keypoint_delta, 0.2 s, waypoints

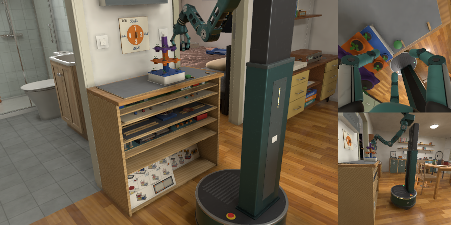R 74 267 1854, 7 99 8, 92 -3 -39, 77, tips 0 -47 152, 41 24 153, -40 23 153. Base. Camera 1307, -2 37 93, 100 4 0

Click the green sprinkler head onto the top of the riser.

R518559503496502497504500494t500500501i501500500m500500500 B500500500
